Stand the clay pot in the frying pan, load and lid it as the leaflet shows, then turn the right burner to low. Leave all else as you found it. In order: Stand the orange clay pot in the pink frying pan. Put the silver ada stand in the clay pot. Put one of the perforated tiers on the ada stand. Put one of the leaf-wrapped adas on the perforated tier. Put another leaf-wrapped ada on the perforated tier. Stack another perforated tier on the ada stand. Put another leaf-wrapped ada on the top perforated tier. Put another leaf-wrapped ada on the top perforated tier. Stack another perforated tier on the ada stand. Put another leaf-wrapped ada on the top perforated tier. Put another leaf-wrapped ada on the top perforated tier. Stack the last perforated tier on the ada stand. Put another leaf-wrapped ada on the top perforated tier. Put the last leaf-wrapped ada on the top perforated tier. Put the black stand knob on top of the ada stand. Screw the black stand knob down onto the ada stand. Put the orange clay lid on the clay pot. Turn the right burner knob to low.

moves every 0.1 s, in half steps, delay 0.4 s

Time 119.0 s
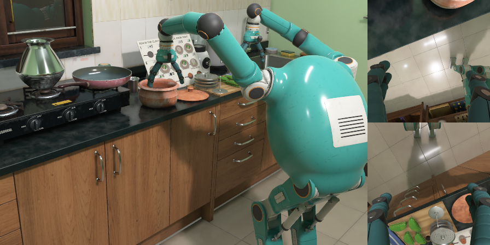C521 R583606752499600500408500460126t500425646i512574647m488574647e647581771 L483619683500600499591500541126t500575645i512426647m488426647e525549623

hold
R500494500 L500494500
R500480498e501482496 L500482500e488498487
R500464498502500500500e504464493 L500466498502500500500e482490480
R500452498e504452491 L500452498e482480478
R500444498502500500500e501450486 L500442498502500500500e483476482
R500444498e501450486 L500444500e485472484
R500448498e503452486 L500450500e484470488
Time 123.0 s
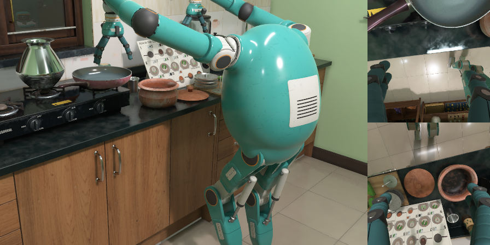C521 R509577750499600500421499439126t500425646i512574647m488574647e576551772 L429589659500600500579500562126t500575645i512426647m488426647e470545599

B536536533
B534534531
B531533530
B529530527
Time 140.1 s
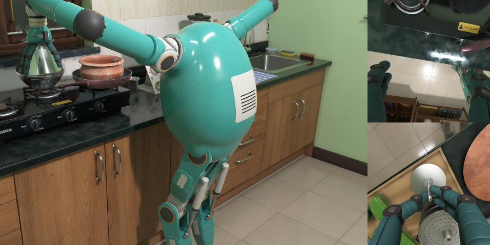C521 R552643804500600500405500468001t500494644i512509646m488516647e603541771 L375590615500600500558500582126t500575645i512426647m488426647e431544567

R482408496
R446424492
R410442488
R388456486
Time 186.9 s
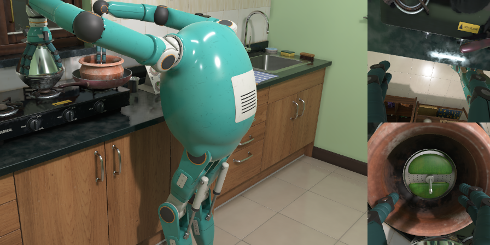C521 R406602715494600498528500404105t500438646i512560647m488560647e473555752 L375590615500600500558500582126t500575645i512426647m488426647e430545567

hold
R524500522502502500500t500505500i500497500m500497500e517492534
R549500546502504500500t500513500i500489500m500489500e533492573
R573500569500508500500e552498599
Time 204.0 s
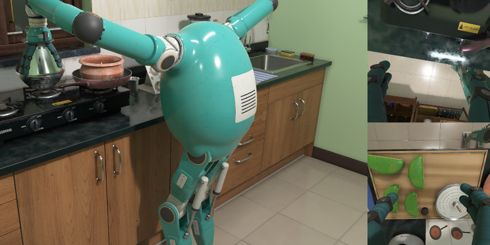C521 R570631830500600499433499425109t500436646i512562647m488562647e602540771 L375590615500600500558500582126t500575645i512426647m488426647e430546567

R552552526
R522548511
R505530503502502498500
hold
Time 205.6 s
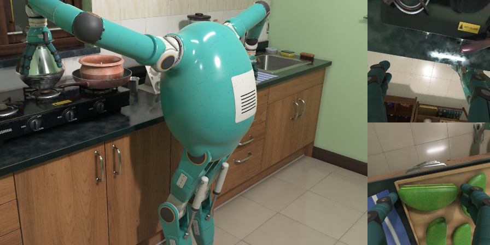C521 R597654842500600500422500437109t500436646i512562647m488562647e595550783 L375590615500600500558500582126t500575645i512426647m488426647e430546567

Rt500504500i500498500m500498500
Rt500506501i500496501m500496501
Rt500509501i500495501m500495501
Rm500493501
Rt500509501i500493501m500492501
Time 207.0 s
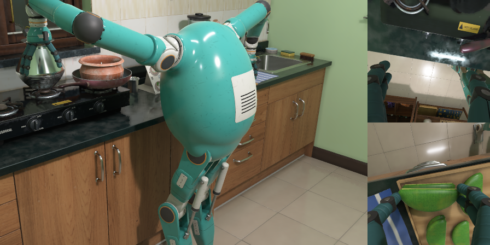C521 R597650842500600500422500437096t500443646i512556647m488557647e597548781 L375590615500600500558500582126t500575645i512426647m488426647e430546567

R386468448498490502500
R387470446498490502500
R387470446500490500500
R387470446500490500500
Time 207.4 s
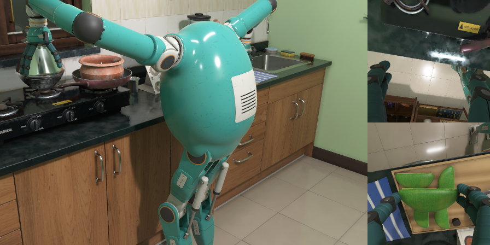C521 R585636836501600501425501434096t500443646i512556647m488556647e602542773 L375590615500600500558500582126t500575645i512426647m488426647e430546567

R387470446500490502500
R387470446498490502500
R387472446498488500500
R387470446500488500500
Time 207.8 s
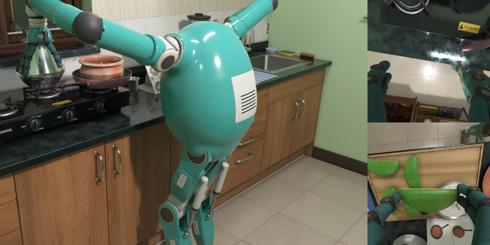C521 R561629825501600501430501429096t500443646i512556647m488556647e602539771 L375590615500600500558500582126t500575645i512426647m488426647e430546567

R387470444500490502500
R388470443498490502500
R391470439498490500500
R393470438500490500500
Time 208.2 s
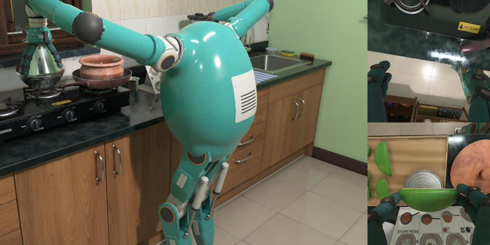C521 R536623813501600500436501423096t500443646i512556647m488556647e597542778 L375590615500600500558500582126t500575645i512426647m488426647e430546567

R394470434500490502500e407530549
R396470432500490502500e392524544
R397470428500490500500e384518536
R400472425500488500500
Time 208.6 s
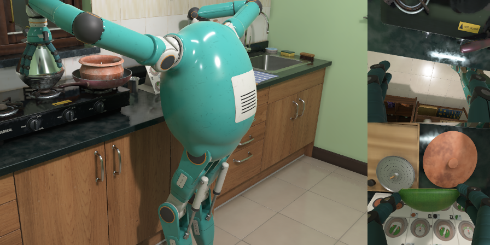C521 R512616800501600500442500419096t500443646i512556647m488556647e584549790 L375590615500600500558500582126t500575645i512426647m488426647e430546567

R400466425500488502500
R403470421500490500500
R405470420500490500500
R403470419500490500500e376490477
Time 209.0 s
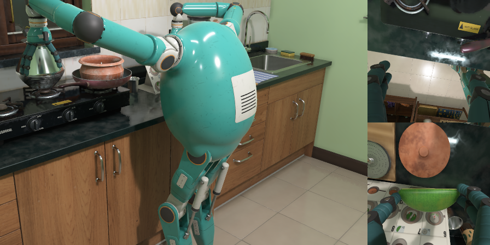C521 R489610785501600500448501415096t500443646i512556647m488556647e562555800 L375590615500600499558500582126t500575645i512426647m488426647e430545567

R403470419500490502500e381484464
R405470420500490502500e385486454
R405472420500490502500e389486445
R403478419500490500500e393486436
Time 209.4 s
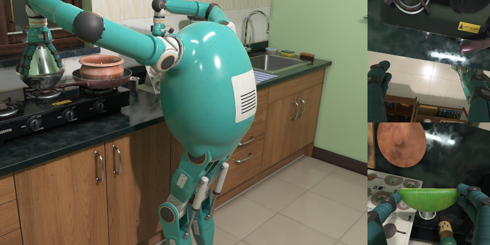C521 R468603769501600501455501411096t500443646i512556647m488556647e533556800 L375590615500600499558500582126t500575645i512426647m488426647e430545567

R403480419501488504500
R404488417501488506500
R402494417502490509500
R401500419502490511500
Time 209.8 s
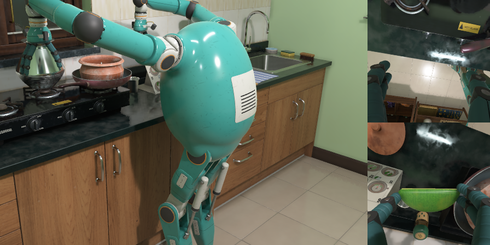C521 R447597751500600500462500408096t500443646i512556647m488556647e508553790 L375590615500600499558500582126t500575645i512426647m488426647e430545567

R405500422502490511500e436494408
R412500427502490511500e445492404
R431500442502492509500e460496420
R450502458503494507500e474500441
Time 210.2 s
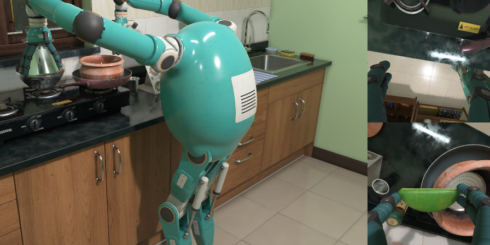C521 R425594733498600501469500405096t500443646i512556647m488556647e487551773 L375590615500600499558500582126t500575645i512426647m488426647e430545567

R474502480e486502470
R491498494e498498491
hold
hold
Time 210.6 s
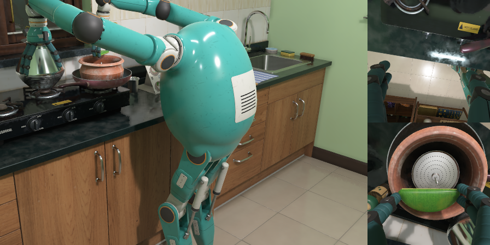C521 R407594718492600502476500403096t500443646i512556647m488556647e475550753 L375590615500600500558500582126t500575645i512426647m488426647e430545567

R499524504
R497546505
R497558505
R499556504
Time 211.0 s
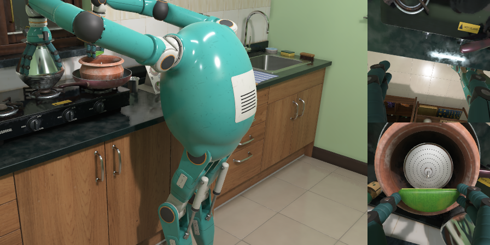C521 R403594715490599503477501403096t500443646i512556647m488556647e473550748 L375590615500600500558500582126t500575645i512426647m488426647e430545567

R499550504
R497540503
R498534502
R498530500
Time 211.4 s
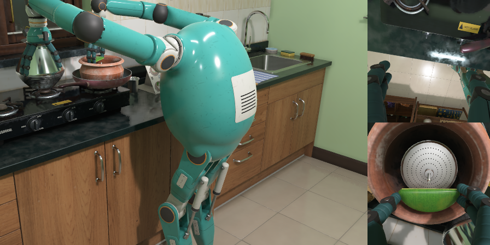C521 R403602716490599503477501403096t500443646i512556647m488556647e473554750 L375590615500600500558500582126t500575645i512426647m488426647e430545567

R498518500
R500506500
hold
R500500500
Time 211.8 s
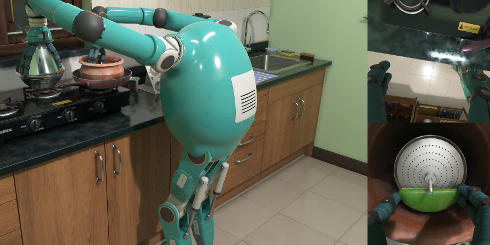C521 R402611716490599503477501403096t500443646i512556647m488556647e472560752 L375590615500600500558500582126t500575645i512426647m488426647e430545567

Rt500508501i500495501m500494501
R500500500500496500500t500503500i500498500m500498500
R500498500500494500500t500499500i500501500m500501500
R500498500498494500500t500498500i500502500m500502500
R502494498498494500500t500497500i500503500m500503500
R511470496500502500500t500496500i500504500m500504500
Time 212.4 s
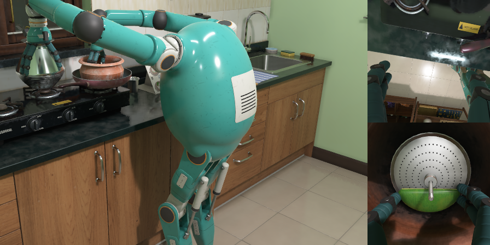C521 R402614716490599503477501403096t500443646i512556647m488556647e472561752 L375590615500600500558500582126t500575645i512426647m488426647e430545567

R519440496500510498500t500495500i500504500m500504500e508460502
R521410505496510489500e505446487
R523402515494508482500t500498500i500502500e504448482
R548434543495518487500
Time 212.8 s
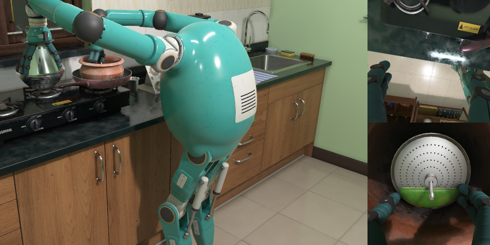C521 R402613716490600502482500402100t500441646i512558647m488559647e472561752 L375590615500600500558500582126t500575645i512426647m488426647e430545567

R577476570499532494500
R595498589500538498500
R601502590500538500500e584500613
R601506588500538500500e592500602
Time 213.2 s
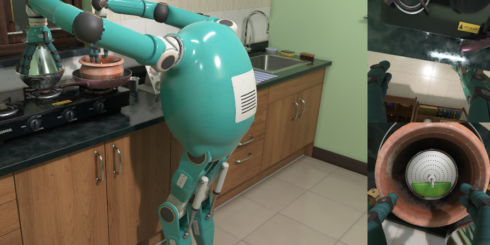C521 R407596717497600500475499403109t500436646i512562647m488562647e474551751 L375590615500600500558500582126t500575645i512426647m488426647e430545567

R600510587500538498500e597504591
R600520587498538498500e601510582
R598526587498538498500e607512571
R598528587500538498500
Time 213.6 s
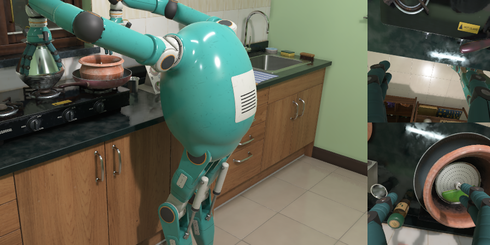C521 R426593734499600500452499412109t500436646i512562647m488562647e488550773 L375590615500600500558500582126t500575645i512426647m488426647e430545567

R598530585500538498500
R596534585500538498500
R594532584500538498500
R596532585500536498500
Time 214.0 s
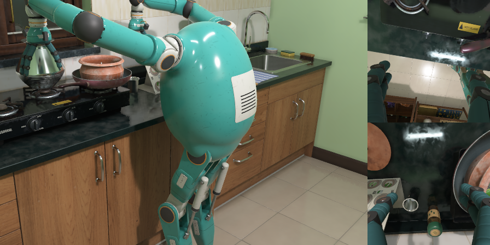C521 R447597753499600500429499429109t500436646i512562647m488562647e510552791 L375590615500600500558500582126t500575645i512426647m488426647e430545567

R596532585500536500500e626494503
R596532585500536500500
R596532583498536498500
R594530584500536498500
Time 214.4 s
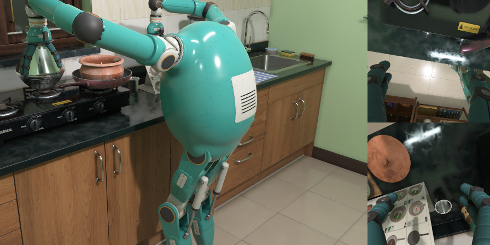C521 R468603771499600500412499453109t500436646i512562647m488562647e536555800 L375590615500600500558500582126t500575645i512426647m488426647e430546567

R594530584500538500500
R594530584500538500500
R596532585500536500500
R596532585500536498500
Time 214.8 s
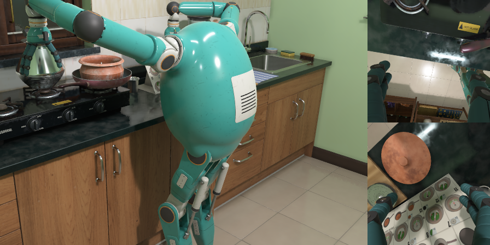C521 R489610789499600500402499478109t500436646i512562647m488562647e563554799 L375590615500600500558500582126t500575645i512426647m488426647e430545567

R594532584500538498500
R594532584502538500500
R594532584502536500500
R594532584500536500500
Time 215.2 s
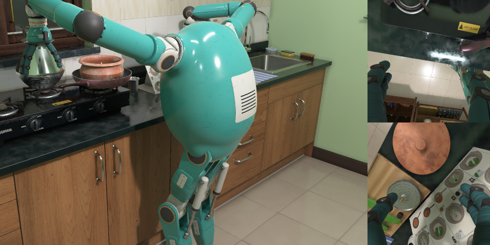C521 R510617808499600500400499506109t500436646i512562647m488562647e582550791 L375590615500600500558500582126t500575645i512426647m488426647e430545567

R594532584500536500500
R596532585502536498500
R596532585502538498500
R594532584500538498500
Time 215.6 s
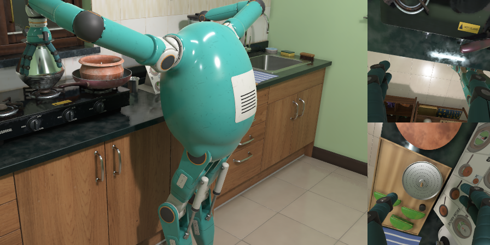C521 R531624826499600500406499533109t500436646i512562647m488562647e590547785 L375590615500600500558500582126t500575645i512426647m488426647e430545567

R592534584500536500500
R586540576502534500500
R572548563502530498500
R544554540502518498500
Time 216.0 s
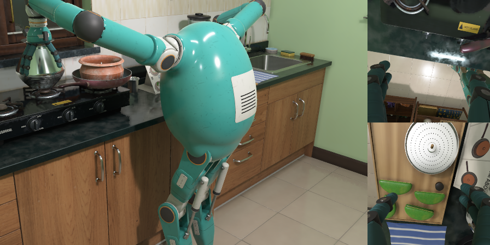C521 R551631845499600500419500558109t500436646i512562647m488562647e590548786 L375590615500600500558500582126t500575645i512426647m488426647e430545567

R520554519
R505534505e487512512
R502512500
hold
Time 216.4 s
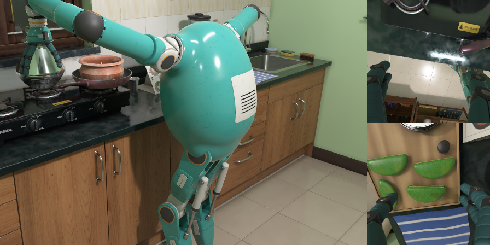C521 R570640861499600500436500577109t500436646i512562647m488562647e584556792 L375590615500600500558500582126t500575645i512426647m488426647e430545567

hold
R503516495498502500500
R508532492
R506538493
